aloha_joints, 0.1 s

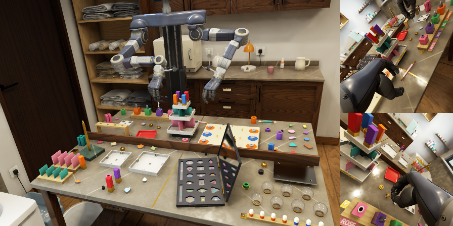R joints 14 65 -90 90 25 -89 86, 517 -7 168, 4 -3 -100, 98 -17 5, 3, tips 14 36 124, 24 54 125, 6 54 125, -10 43 56, -22 42 51. L joints 78 81 -113 94 103 -33 -37, 463 301 134, 1 -3 -100, -76 64 -3, 42, tips 15 -18 124, 23 -75 125, 6 -75 125, -10 -40 66, -22 -39 60. Torso joints 716. Base. Camera 2018 389 752, -89 -20 -40, -18 98 -9
[1.361, 1.413, -1.974, 1.636, 1.805, -0.583, -0.638, 0.44, 0.015, -0.018, 0.124, 0.023, -0.075, 0.125, 0.006, -0.075, 0.125, -0.010, -0.040, 0.066, -0.022, -0.039, 0.060, 0.236, 1.139, -1.571, 1.577, 0.444, -1.553, 1.509, 0.04, 0.014, 0.036, 0.124, 0.024, 0.054, 0.125, 0.006, 0.054, 0.125, -0.010, 0.043, 0.056, -0.022, 0.042, 0.051, 0.716, 0.000, 0.000, 0.000]

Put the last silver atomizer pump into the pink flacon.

[1.360, 1.412, -1.975, 1.635, 1.804, -0.582, -0.639, 0.44, 0.015, -0.017, 0.124, 0.023, -0.075, 0.125, 0.006, -0.075, 0.125, -0.010, -0.041, 0.066, -0.021, -0.039, 0.060, 0.148, 1.135, -1.579, 1.621, 0.440, -1.580, 1.522, 0.00, 0.015, 0.043, 0.122, 0.023, 0.050, 0.123, 0.006, 0.051, 0.123, -0.010, 0.043, 0.056, -0.022, 0.041, 0.051, 0.717, 0.000, 0.000, 0.000]
